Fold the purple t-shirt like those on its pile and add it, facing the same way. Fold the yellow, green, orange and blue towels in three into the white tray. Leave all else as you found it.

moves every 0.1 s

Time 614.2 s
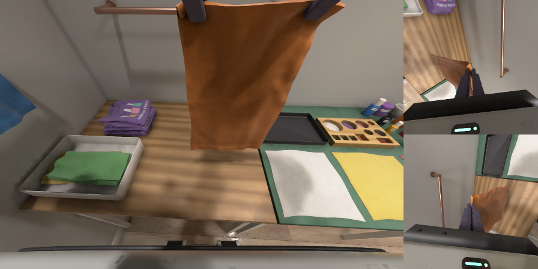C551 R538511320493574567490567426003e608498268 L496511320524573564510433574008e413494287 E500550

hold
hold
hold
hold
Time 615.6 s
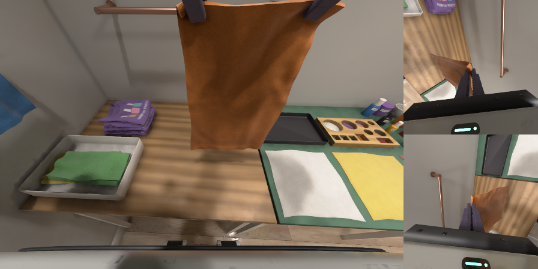C551 R538511320493574567490567426003e608498268 L496511320524573564510433574008e413494287 E500550

R496502507501500500500 L496502507501499500500
R495502509502499500500 L495502509502499500500
R495502509502499500500 L495502509502499500500
R495502509502499500500 L495502510
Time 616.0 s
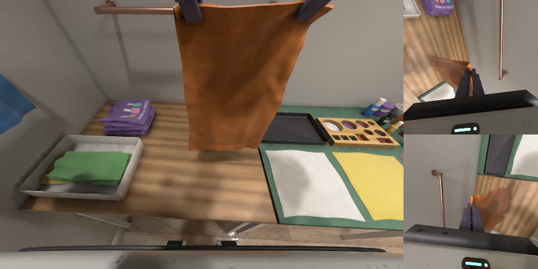C551 R537512323493572569492568427003e607498270 L494512324523572565509431572008e411496288 E500550

R495502510 L495502510501499500500
R495503510502500500500 L495503511502498500500
R495503510502499500500 L495503511502498500500
R495503511502499500500 L494503511502499500500
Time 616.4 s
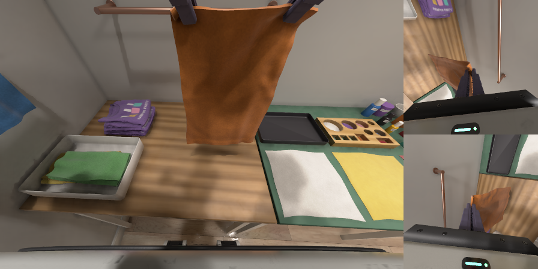C551 R534513328492571570493570429003e606499272 L491513328522571567508430571008e409498288 E500550

R494503511502499500500 L494503512502499500500
R494503511503499500500 L494504512502499500500
R495504512503499500500 L494504512502498500500
R495504512 L495504512502498500500
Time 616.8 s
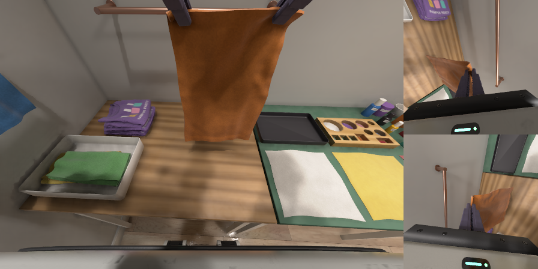C551 R532515333491568573494572431003e605500274 L489515334520569570506428569008e407500289 E500550

R494504512502499500500 L495504513502499500500
R494504512503499500500 L494504513502499500500
R494504512503499500500 L494504513503498500500
R495504512502499500500 L495505513
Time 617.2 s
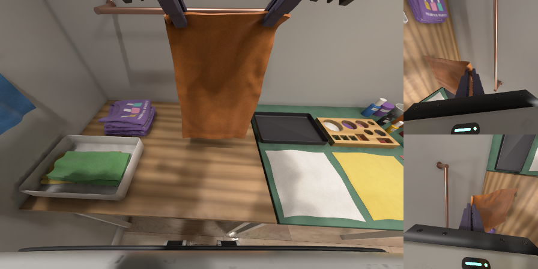C551 R529517338491566575495574433003e604502277 L486517340519566572505426567008e405503289 E500550

R495505512502499500500 L495505513502499500500
R495505512503499500500 L495505513502499500500
R495504512503500500500 L495505512502499500500
R495504512e496499503 L495504512502500499500
